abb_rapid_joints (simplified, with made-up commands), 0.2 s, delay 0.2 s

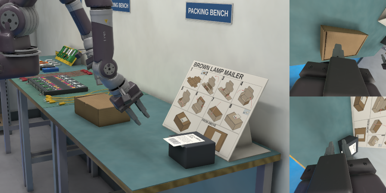R joints 46 28 55 94 -40 -33 -85, 385 -412 129, 57 -8 -82, 80 -16 58, 28. L joints 2 59 9 84 42 37 -37, 515 112 138, -1 -40 -91, 1 -91 40, 0. Torso joints 832. Base. Camera -366 -1501 546, 56 79 -25, 82 -57 0
T_ROB_R: MoveAbsJ [46.2,27.6,55.5,94.2,-40.5,-33.1,-84.5], v10, fine, tool0;
T_ROB_R: g_MoveTo 27.9;
T_ROB_L: MoveAbsJ [1.9,58.8,9.2,83.7,42.0,37.3,-37.0], v10, fine, tool0;
T_ROB_L: g_MoveTo 0.0;
Set_torso [831.8];
Set_base [0.0,0.0,0.0];

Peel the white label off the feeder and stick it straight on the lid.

T_ROB_R: MoveAbsJ [61.5,42.4,49.8,81.7,-56.6,-39.1,-81.9], v400, fine, tool0;
T_ROB_L: MoveAbsJ [1.8,58.8,9.1,83.6,41.8,37.3,-36.8], v10, fine, tool0;
T_ROB_L: g_MoveTo 1.4;
Set_base [0.0,-0.1,0.0];
